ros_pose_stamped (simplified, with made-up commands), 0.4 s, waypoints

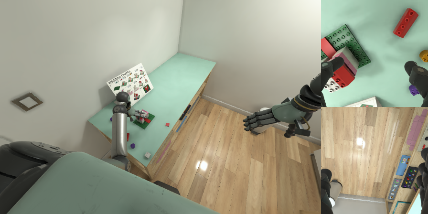R 491 -318 399, 0 0 -100, 0 100 0, 126, tips 0 -75 145, 23 74 147, 0 74 147, -23 74 147. L 473 383 132, 0 0 -100, -69 72 0, 91, tips 0 55 145, 23 -103 129, 0 -53 146, -23 -103 129. Base. Head 20 49. Camera 128 26 799, 62 22 -76, 34 -94 0
right_pose: {position: {x: 0.4911, y: -0.3177, z: 0.3994}, orientation: {x: 0.000, y: -1.000, z: 0.000, w: 0.001}}
right_gripper: {position: 0.1261}
right_thumb: {thumb_x: 0.0000, thumb_y: -0.0753, thumb_z: 0.1451}
right_index: {index_x: 0.0230, index_y: 0.0737, index_z: 0.1467}
right_middle: {middle_x: 0.0000, middle_y: 0.0737, middle_z: 0.1467}
right_ring: {ring_x: -0.0230, ring_y: 0.0737, ring_z: 0.1467}
left_pose: {position: {x: 0.4726, y: 0.3834, z: 0.1316}, orientation: {x: 0.373, y: -0.928, z: -0.001, w: 0.002}}
left_gripper: {position: 0.0906}
left_thumb: {thumb_x: 0.0000, thumb_y: 0.0551, thumb_z: 0.1448}
left_index: {index_x: 0.0230, index_y: -0.1028, index_z: 0.1288}
left_middle: {middle_x: 0.0000, middle_y: -0.0532, middle_z: 0.1461}
left_ring: {ring_x: -0.0230, ring_y: -0.1025, ring_z: 0.1293}
base: {forward: 0.0000, left: 0.0000, turn_left: 0.000}
head: {pan: 0.348, tilt: 0.853}

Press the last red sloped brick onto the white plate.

right_pose: {position: {x: 0.4913, y: -0.3175, z: 0.3993}, orientation: {x: 0.000, y: -1.000, z: 0.000, w: 0.001}}
right_index: {index_x: 0.0230, index_y: 0.0736, index_z: 0.1468}
right_middle: {middle_x: 0.0000, middle_y: 0.0736, middle_z: 0.1468}
right_ring: {ring_x: -0.0230, ring_y: 0.0736, ring_z: 0.1468}
left_pose: {position: {x: 0.4336, y: 0.3898, z: 0.1097}, orientation: {x: 0.565, y: -0.825, z: -0.005, w: 0.003}}
left_gripper: {position: 0.0909}
left_thumb: {thumb_x: 0.0000, thumb_y: 0.0552, thumb_z: 0.1451}
left_index: {index_x: 0.0230, index_y: -0.1031, index_z: 0.1283}
left_middle: {middle_x: 0.0000, middle_y: -0.0533, middle_z: 0.1460}
left_ring: {ring_x: -0.0230, ring_y: -0.1017, ring_z: 0.1291}
base: {forward: 0.0001, left: 0.0000, turn_left: 0.000}
